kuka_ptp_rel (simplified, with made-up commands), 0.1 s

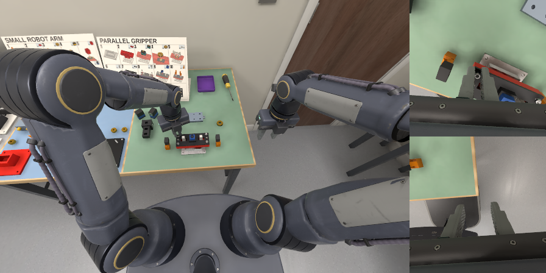R joints 13 1 16 119 -23 63 14, 337 -249 172, 0 0 -100, 0 -100 0, 40. L joints -36 37 -20 105 -10 46 46, 431 84 78, 0 0 -100, 35 -94 0, 9. Torso joints 430. Base. Head -4 58. Camera 41 -5 670, 53 -4 -85, -7 -100 0

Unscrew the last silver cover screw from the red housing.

R: PTP_REL {A1 -0.02, A2 -0.04, A3 0.02, A4 -0.06, A5 0.03, A6 0.10, A7 -0.01}
L: PTP_REL {A1 -2.42, A2 0.61, A3 -3.29, A4 0.12, A5 2.90, A6 -0.12, A7 9.69}
L: GRIP(6.1)
